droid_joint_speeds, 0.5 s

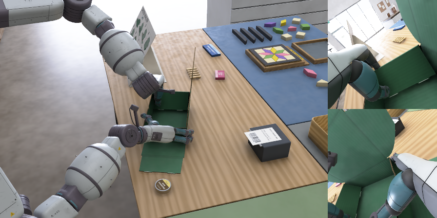R joints 27 28 -30 107 5 -42 115, 726 -78 57, 50 78 -38, 76 -61 -24, 119, tips 28 -43 132, 30 158 133, 6 157 134. L joints 103 15 -122 85 52 -99 141, 767 115 58, 15 27 -95, -45 -84 -31, 21, tips 22 -30 153, 22 -86 155, 8 -55 94. Torso joints 523. Base. Camera 302 -1141 941, 29 76 -58, 92 -38 -4

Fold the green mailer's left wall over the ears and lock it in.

[0.00, 0.00, 0.00, 0.00, 0.00, 0.00, 0.00, 0.00, 0.000, 0.000, 0.000, 0.000, 0.000, 0.000, 0.000, 0.000, 0.000, 0.01, 0.04, 0.03, 0.02, 0.01, 0.03, -0.01, 1.00, 0.004, -0.054, -0.016, 0.007, 0.045, -0.016, -0.001, 0.000, -0.012, 0.000, 0.000, 0.000, 0.000]
